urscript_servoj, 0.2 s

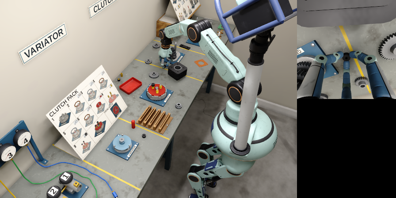R joints 30 54 64 5 55 -69, 533 -326 16, -1 0 -100, 81 59 0, 19, tips 0 -18 147, 15 8 147, -15 9 147. Torso joints 268. Base. Camera -38 999 1111, 33 -63 -71, -88 -47 0
servoj([0.5283, 0.9490, 1.1206, 0.0877, 0.9548, -1.2070])
rq_move(221)
set_thumb([0.000, -0.018, 0.147])
set_index([0.015, 0.008, 0.147])
set_middle([-0.015, 0.009, 0.147])
set_torso([0.268])
set_base([0.000, 0.000, 0.0000])

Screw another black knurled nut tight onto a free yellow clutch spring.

servoj([0.5284, 0.9143, 1.1377, 0.0813, 0.9643, -1.2110])
rq_move(252)
set_thumb([0.000, -0.007, 0.141])
set_index([0.000, 0.000, 0.138])
set_middle([-0.001, 0.001, 0.138])
